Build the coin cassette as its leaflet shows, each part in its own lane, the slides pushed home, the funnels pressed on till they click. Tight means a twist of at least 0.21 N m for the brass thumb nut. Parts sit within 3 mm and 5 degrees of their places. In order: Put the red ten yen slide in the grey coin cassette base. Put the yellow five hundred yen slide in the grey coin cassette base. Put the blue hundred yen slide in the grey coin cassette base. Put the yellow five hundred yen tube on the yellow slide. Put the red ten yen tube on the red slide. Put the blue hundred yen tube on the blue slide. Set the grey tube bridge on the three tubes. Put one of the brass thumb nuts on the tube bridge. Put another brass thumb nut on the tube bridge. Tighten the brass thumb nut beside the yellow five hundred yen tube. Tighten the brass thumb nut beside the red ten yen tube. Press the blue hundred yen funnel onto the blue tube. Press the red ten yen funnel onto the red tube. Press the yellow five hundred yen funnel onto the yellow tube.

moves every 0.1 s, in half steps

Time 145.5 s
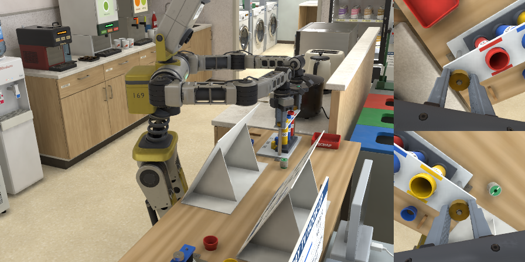C521 R584660673500600500529500404029e541605615 L608660723500600501403500474027e546609759

R500500500500566500500 L500500500500562500500
L501500501500524500500
hold
hold
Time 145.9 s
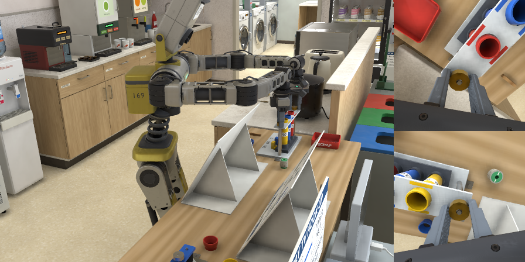C521 R584660673500600500502500400029e541605615 L608660723500600500400500501028e546609759

R500500500500504500510 L500500500500504500510
R501500499500506500509 L500500500500506500500
hold
hold
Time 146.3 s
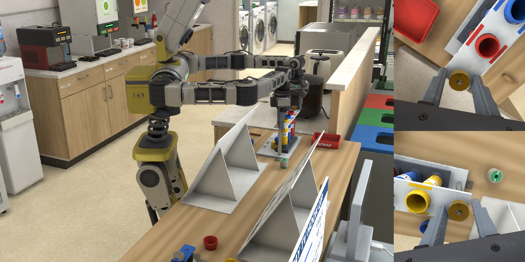C521 R584660673500600500499500400038e541605615 L608660723500600500400500503038e546609759

hold
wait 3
R499472501 L500472500
R497444494500502500500 L493444499497502500500
R487440461501506496500 L461442489486504501500
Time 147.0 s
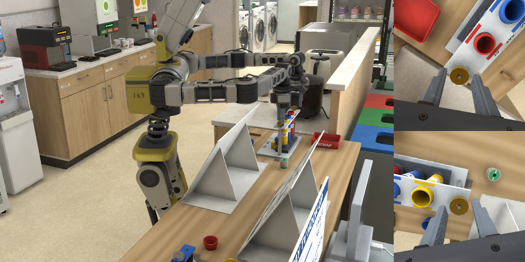C521 R584654673500600500498500400038e541602614 L608654723500600500400500504038e546607760

R479456423500512492533 L424462482476506502532
R473468402500514489500 L404492480472508504500
R470474399500512489500 L400522481470508503500
R469480398498512490500 L405546485470506503500
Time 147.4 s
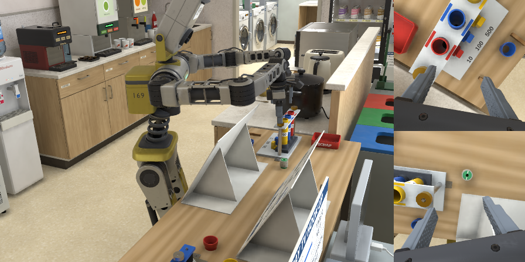C521 R578646654509600500490501401071e535598593 L590651719499598481400501509070e537610777

R469484398497512492500 L409556487470506505500
R470488396497510492500 L413564485470508505500
R469492395498510493500 L419570485470508505500
R468494397498510493500 L420572483472508507500
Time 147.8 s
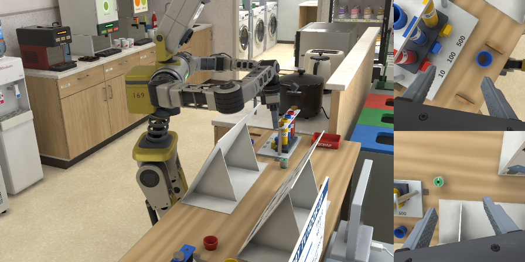C521 R572643631515599498481501402071e523598573 L571665716495592460401500514070e523619789

R468496397497510492500 L424570482473508505500
R469498395497510492500 L434562480476506505500
R469502395497512492500 L447550481480504504500
R468504397497512492500 L470528488489502503500
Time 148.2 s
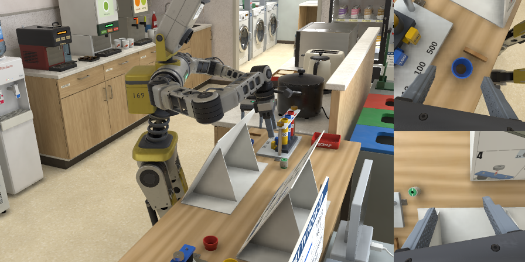C521 R565642609522597495474501404071e505599558 L557678712490583445402500519070e514624795

R468504397497510492500
R468504397495510493500 L500500500
R466506398495510493500
R465508400497512492500
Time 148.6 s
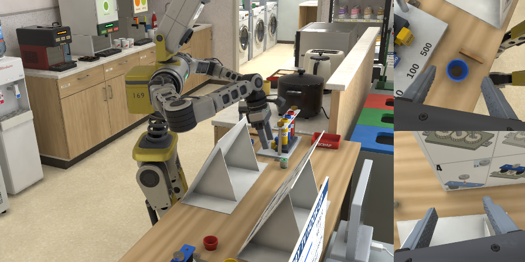C521 R558643586527596490466500406071e485602550 L556679712489582444402500519070e513624795

R463510398497512492500
R461512398495512490500
R459514400495512490500
R456516403495514490500
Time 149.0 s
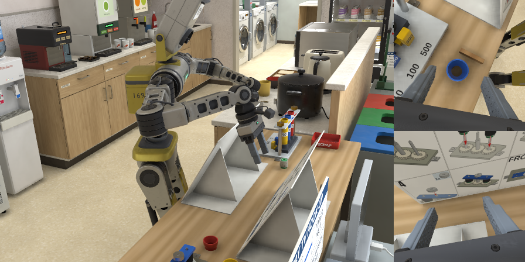C521 R549646564533593485458500409071e464603548 L556679712489582444402499519070e513624795

R454518403494514489500e414506508
R450522407493514490500e416510515 Le500502500
R444524410493514490500
R437528418492516488500
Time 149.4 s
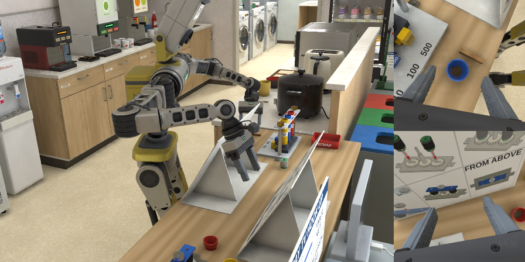C521 R539650544538590477449500414071e446605551 L556679712489582444402500519070e513624795

R429534424491518486500
R424534435490518488500e418506539 Le500498500
R419538447490518488500
R413542458490518488500
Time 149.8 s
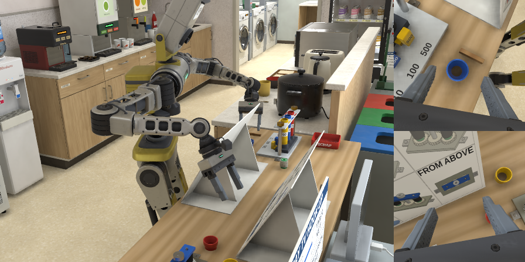C521 R522658529543584466438500422071e428605559 L556679712489582444402499519070e513624795

R410542471490518488500
R417538486491516489500e433512558
R430532496493512493500e447518552
R460518499496506496500
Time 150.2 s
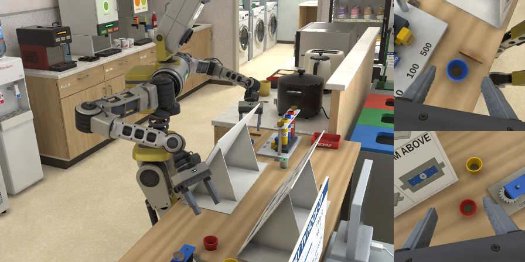C521 R505667525545577455429500430071e413607571 L555679712489582444402499519070e513624795

hold
L500500500
hold
R500500500
hold
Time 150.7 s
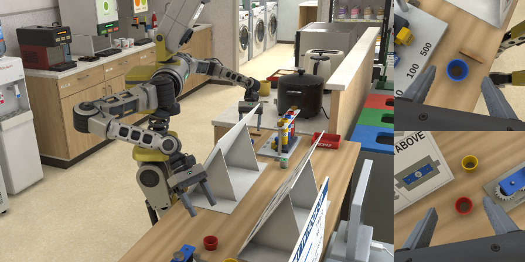C521 R503667525545577454428500430071e412608572 L555679712489582444402499519070e513624795

hold
L499502501
hold
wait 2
L498526487
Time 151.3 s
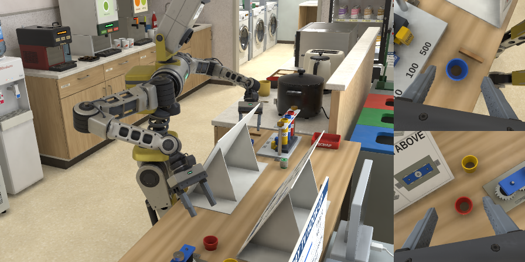C521 R503667525545577454428500430071e412608572 L555679712489582444402499519070e513624795

L498552476499500499500
L498556473
L498546479
L498534485
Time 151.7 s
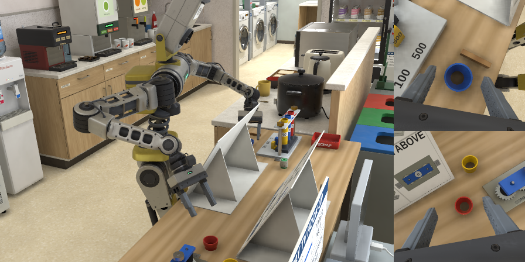C521 R503667525545577454428500430071e412608572 L555690707489582443402500519070e515629791

L498524490
hold
hold
L500500500
hold
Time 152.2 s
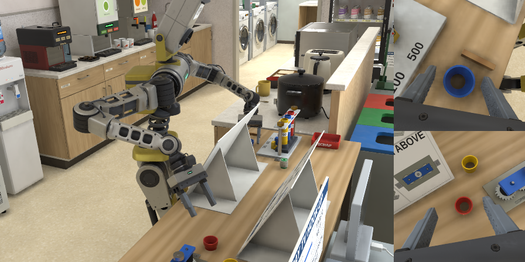C521 R503667525545577454428500430071e412608572 L554693706489582443402500519070e515631790

L500500500500502500460
L500500500500502500460
L500500500500500500460
L500500500500500500490
L500500500500500500490
L500500500500500500490
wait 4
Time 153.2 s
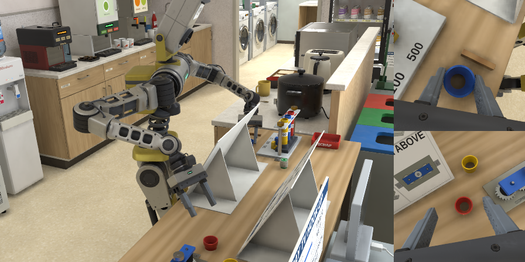C521 R503667525545577454428500430071e412608572 L554693706489582444402500520043e516631790

L500476500
L504450498500498500500
L528434496500486500500
L551430492500472500500
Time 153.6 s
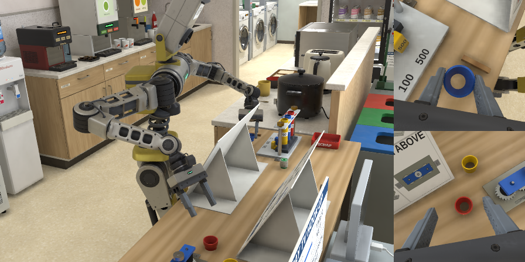C521 R503667525545577454428500430071e412608572 L557684705492582443401500515043e516628791

L560424491500468500500
L562420492500470500500
L561420493500470500500
L561420493500470500500
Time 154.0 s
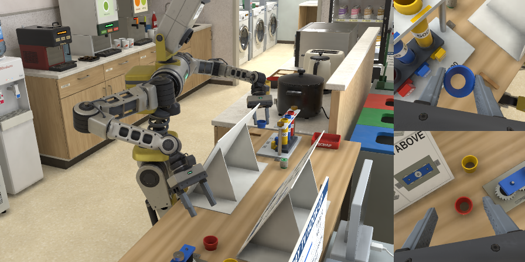C521 R503667525545577454428500430071e412608572 L570667704505582443400500492043e520624790

L562422492499468499500
L565426489499468499500e532474480
L569442485500466500500e537478472
L573460480500466500500e541482464
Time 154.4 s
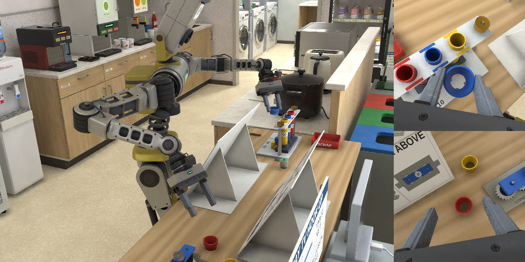C521 R503667525545577454428500430071e412608572 L584652701519582445405500468043e527619785

L570484475500470500500
L561502478500476500500
L536506487500486497500
L511504497500496497500
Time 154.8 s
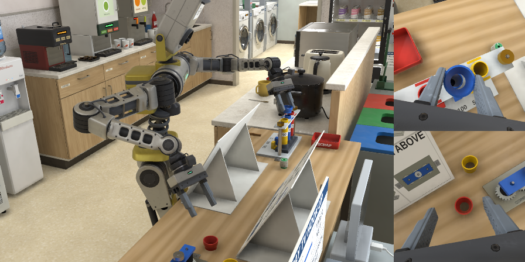C521 R503667525545577454428500430071e412608572 L597651697528582449412500452043e534618778

L500500500
hold
hold
hold
L500512500
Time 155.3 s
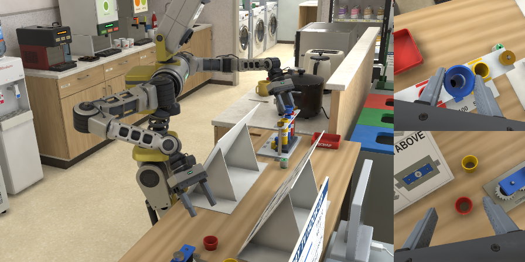C521 R503667525545577454428500430071e412608572 L597651697528581449412501452043e534618778

L501522499500500503500
L501522499
L500516500
L500514500
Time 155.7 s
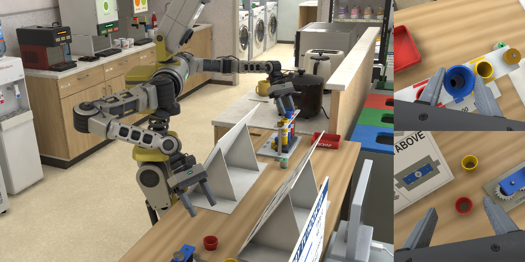C521 R503667525545577454428500430071e412608572 L597655697527582449412499452043e534620778

L500512500
hold
L500504500
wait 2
L500508500
L500512500
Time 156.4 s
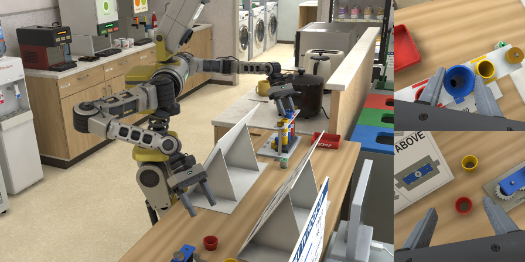C521 R503667525545577454428500430071e412608572 L597656697528582449412500452043e534620778

L500516500
L500520500
L499524501
L499526501
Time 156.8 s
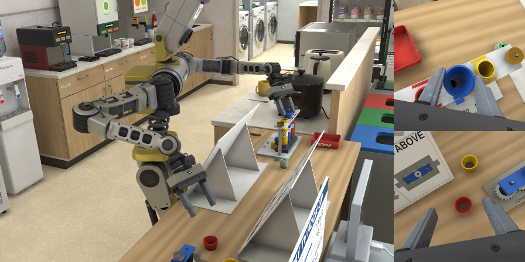C521 R503667525545577454428500430071e412608572 L597656697528581449412500452043e534621778

hold
L500526500
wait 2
L500516500
L499508501503500503510
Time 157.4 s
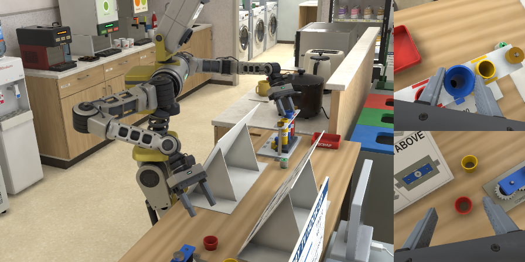C521 R503667525545577454428500430071e412608572 L597656697528581449412500452043e534621778

L499504499
hold
L500494500
hold
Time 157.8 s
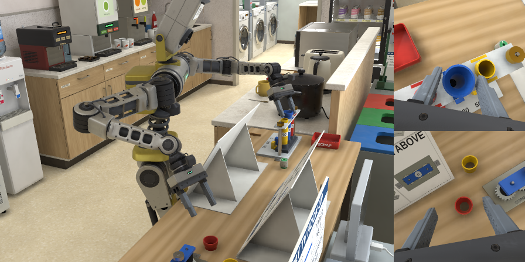C521 R503667525545577454428500430071e412608572 L597656697527582450412500452053e534620778

hold
L500500500
R500504500 L499496501
R500526500 L492470514
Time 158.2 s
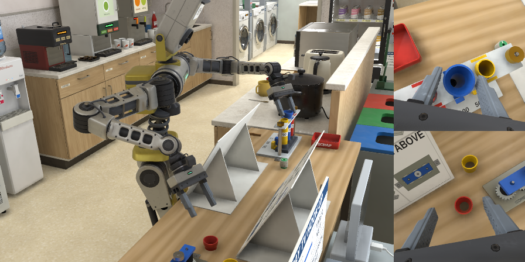C521 R503668525545577454428500430071e412608572 L597656697527582450412500452053e534620778

R500548497 L484444529500496500500
R500556497500502500500 L483436542499482499500
R500552500 L482440549499466499500
R501532501 L481442562499456499500
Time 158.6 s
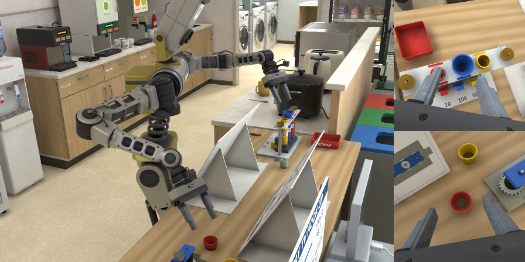C521 R503678525544577454428500431071e414613571 L593643705535581453420500440053e529615785

L477442572497452497500
L476440576497450497500
L476442576497448497500
L476442576497448497500
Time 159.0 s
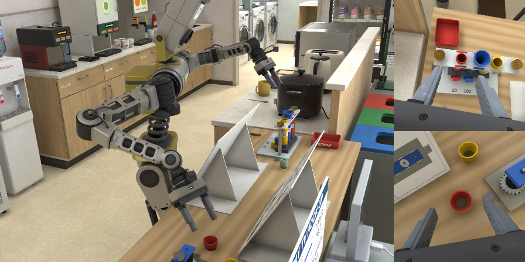C521 R503680525544577454428500431071e414613570 L588629723554579470451500413053e519609794

L475442577499448499500
L475440577500448497500
L476440573500450497500
L478450562500458497500
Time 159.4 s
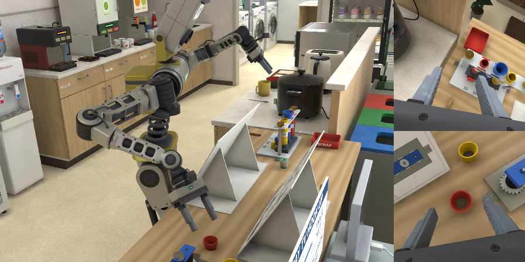C521 R503680525544577454428500431071e414613570 L582616739563577492487500401053e512604798

L483464547499470499500
L493482526500484500500
L499494507
hold
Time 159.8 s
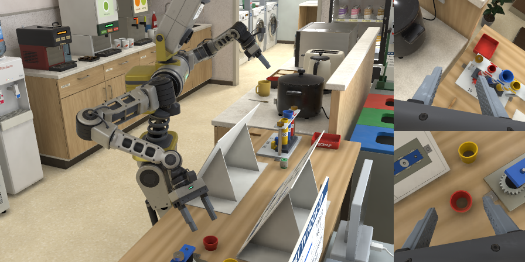C521 R503680525544577454428500431071e414613570 L580612744564577498498500400053e510603799

hold
R508526488
R518552478499500499500
R522554476
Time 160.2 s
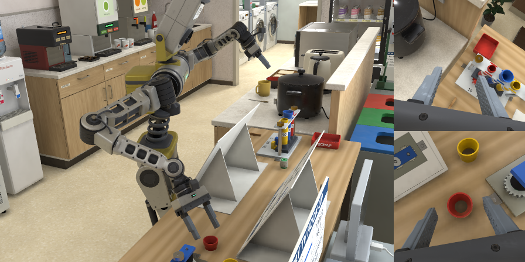C521 R506687522545576454428500431071e417616568 L580612744564577498497500400053e510603799

R516544482 L500500500
R512532490
R508522491
hold
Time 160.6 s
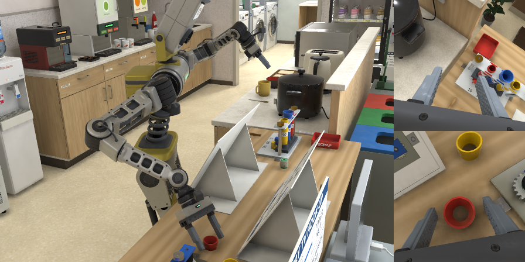C521 R508693519545576453428500431071e421620565 L580612744564577498497500400053e510603799

hold
hold
R500500500
R500502500500500500460
R500500500500498500460
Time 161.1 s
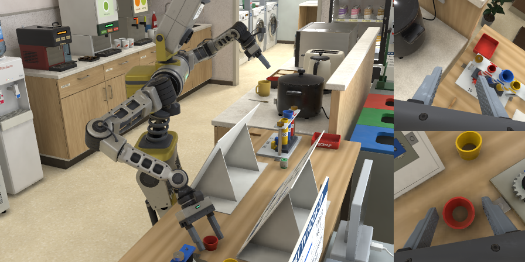C521 R508693519545576453428500431053e422620565 L580612744564577498497500400053e510603799

R500500500500500500460
R500500500500500500490
R500500500500500500490
R500500500500500500490
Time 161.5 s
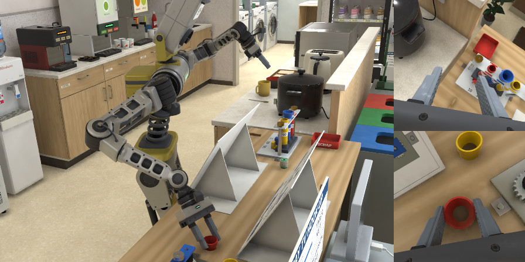C521 R508693519545576454428500430043e421620565 L580612744564577498497500400053e510603799

hold
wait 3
R500476500
R506452500500498500500
R534444499500490503500
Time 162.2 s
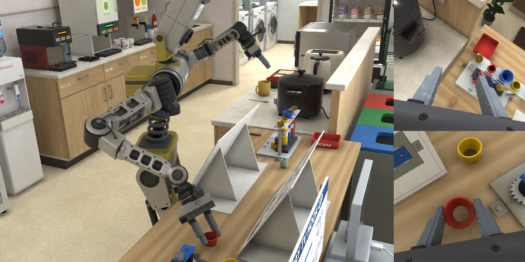C521 R509688519545576454428500430043e421617565 L580612744564577498497500400053e510603799

R568444497500482503500
R589440506501478501500
R597434524500474500500e550484467
R595432541500474500500
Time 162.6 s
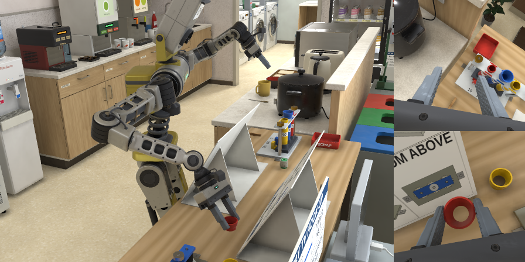C521 R526675521551577462441499420043e431611557 L580612744564577498497500400053e510603799

R590432556500474500500
R582436567500476500500
R575438575500476500500
R570438581500478500500
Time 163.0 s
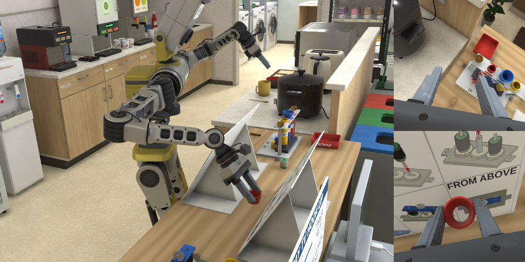C521 R544661535557577472456499410043e441609552 L580612744564577498497500400053e510603799

R566440588500478500500
R562444592501478501500
R558446597501478501500
R552446600501480499500
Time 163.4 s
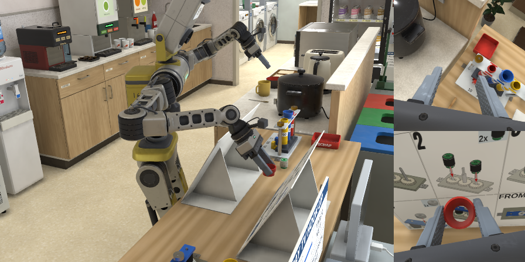C521 R556650553560578481470499405043e454606549 L580612744564577498497500400053e510603799

R549448603501480499500
R545452604500480500500
R543456607500480500500
R540460610500480500500e582470508
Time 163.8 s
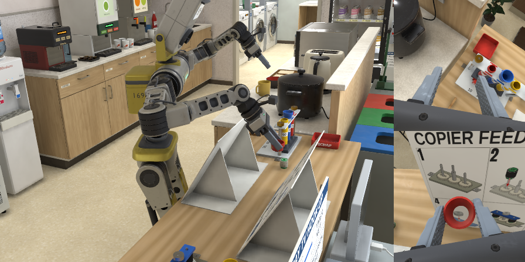C521 R567638578562578491486500401043e471602548 L580612744564577498497500400053e510603799

R537462613500478500500
R536462615500480497500
R534468616501480499500
R532472616500480500500
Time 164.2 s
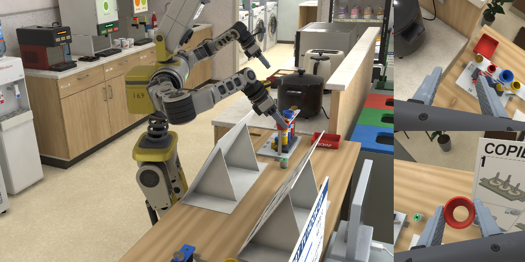C521 R574630600564577499500499400043e490595552 L580612744564577498497500400053e510603799

R530476618500480500500e588462543
R530482621501480499500
R527486621501478499500
R526492622501478499500
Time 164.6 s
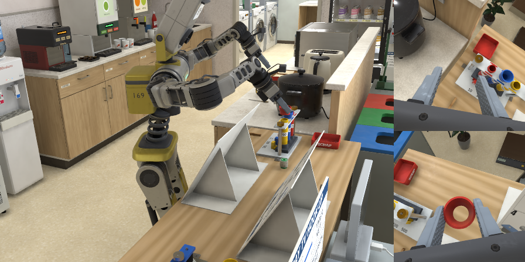C521 R581626629563577510517499401043e509588562 L580612744564577498497500400053e510603799

R527496621501480499500e575480569
R527504621501480499500
R527510621501478499500
R529518619501478499500
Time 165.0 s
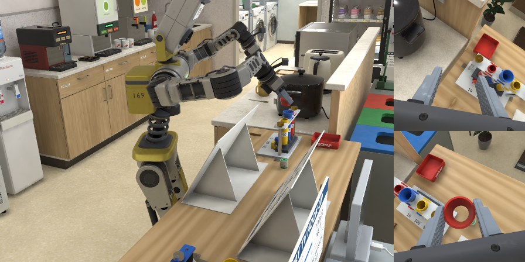C521 R587626656561577520532500405043e525586579 L580612744564577498497500400053e510603799

R529524619500480497500
R529534616499480499500e549512586
R530540612500478500500e543520589
R531546608501480499500e536526588
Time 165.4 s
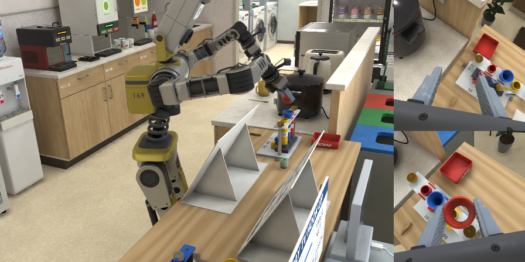C521 R593633681557577529546499411043e536589598 L580612744564577498497500400053e510603799

R534554605501480499500
R535560600501480499500
R535564595501482499500
R528556575501484499500
